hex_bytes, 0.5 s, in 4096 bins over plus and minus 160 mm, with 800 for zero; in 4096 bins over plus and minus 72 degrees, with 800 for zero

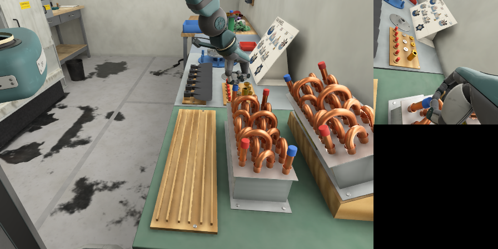R 165 316 745, 7 99 -9, 81 0 58, 0, tips 18 38 107, 19 51 108, 6 43 74. Base. Camera 468, 0 53 85, 100 1 0

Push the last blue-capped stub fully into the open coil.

81E7F98FF800800800FF580583D7D48157C37CF8017FF7D7800800800
